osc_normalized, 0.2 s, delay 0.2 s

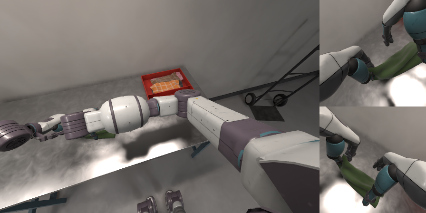R 524 259 94, 1 7 -100, 100 4 1, 114, tips 21 -9 153, 30 125 155, 6 125 155. L 541 396 72, -2 -5 -100, -97 24 1, 0, tips 15 -50 152, 28 -66 154, 5 -70 155. Base. Head -14 54. Camera 164 -18 672, 56 -14 -81, -25 -97 0

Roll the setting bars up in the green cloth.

[0.000, 0.000, 0.000, 0.000, 0.000, 0.000, -0.91, 0.000, 0.000, 0.000, 0.000, 0.000, 0.000, 0.000, 0.000, 0.000, -0.006, -0.005, 0.025, 0.000, 0.000, 0.000, 1.00, 0.000, 0.000, 0.000, 0.000, 0.000, 0.000, 0.000, 0.000, 0.000, 0.000, 0.000, 0.000, 0.000, 0.000]
